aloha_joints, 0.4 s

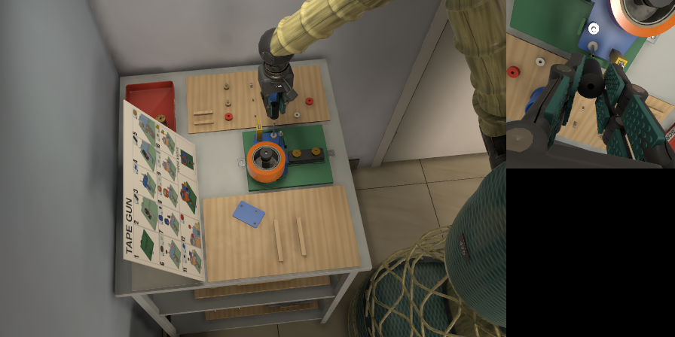R joints 152 5 -26 120 14 -33 42, 581 -456 171, 0 0 -100, 98 18 0, 24. Torso joints 662. Base. Camera 682 320 1286, -2 -46 -89, -100 7 -1
[2.651, 0.093, -0.455, 2.092, 0.249, -0.584, 0.738, 0.22, 0.662, 0.000, 0.000, 0.000]

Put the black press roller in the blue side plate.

[2.640, 0.095, -0.447, 2.098, 0.255, -0.567, 0.739, 0.14, 0.662, 0.000, 0.000, 0.000]
